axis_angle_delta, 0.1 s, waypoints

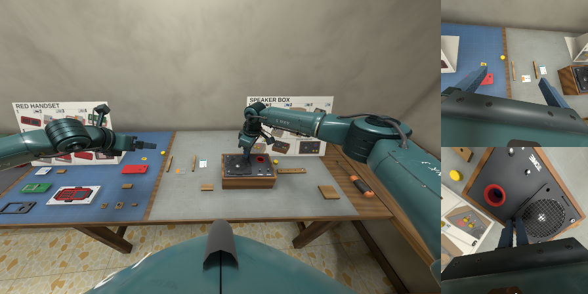R 567 -115 102, 0 2 -100, -84 54 1, 8. L 509 297 217, 68 -19 -71, -25 -97 3, 110. Base. Head 0 43. Camera 112 1 571, 73 0 -68, 0 -100 0

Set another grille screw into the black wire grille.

right position: -0.2 -0.4 -0.2; rotation: -0.59 0.73 -0.34 1.0; gripper: 1.8
left position: 0.0 0.0 0.0; rotation: 0.37 0.88 -0.31 0.6
base: 0.0 0.0 0.0
